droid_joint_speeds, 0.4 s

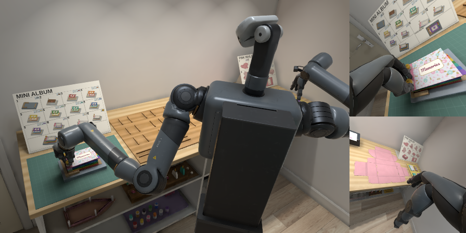R joints 27 79 -12 130 65 -82 50, 538 -282 338, 0 0 -100, 100 0 0, 96, tips 17 -13 122, 29 106 123, 6 107 125, -18 107 121. L joints -46 11 65 112 47 -62 -2, 11 698 84, -1 1 -100, -51 -86 0, 12, tips 17 -31 123, 25 -59 125, 6 -60 124, -13 -40 64. Torso joints 720. Base. Camera -700 115 847, 84 15 -52, 21 -97 7

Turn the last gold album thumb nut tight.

[0.01, 0.00, -0.01, 0.00, 0.00, 0.00, 0.00, 0.00, 0.000, 0.000, 0.000, 0.000, 0.000, 0.000, 0.000, 0.000, 0.000, 0.000, 0.000, 0.000, -0.25, 0.39, 0.05, -0.42, 1.22, -0.12, -1.46, 1.00, -0.001, 0.000, 0.000, 0.000, 0.005, -0.002, 0.000, 0.003, 0.001, 0.000, 0.000, -0.010, 0.000, 0.000, 0.000, 0.000]
